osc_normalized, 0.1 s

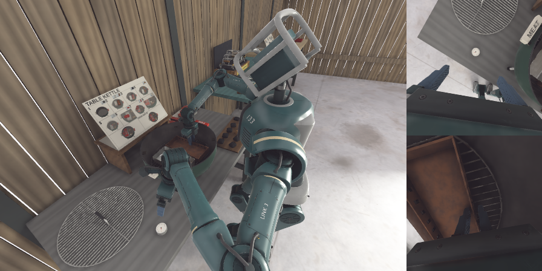R 454 -201 130, 0 -1 -100, -36 -93 1, 19. L 390 304 301, 30 0 -95, -1 -100 0, 110. Base. Camera 150 637 856, 21 -77 -61, -98 -21 -7

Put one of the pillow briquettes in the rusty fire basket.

[-0.001, -0.009, 0.080, 0.000, 0.000, 0.013, 0.66, 0.000, 0.000, 0.000, 0.000, 0.000, 0.000, -1.00, 0.000, 0.000, 0.000]
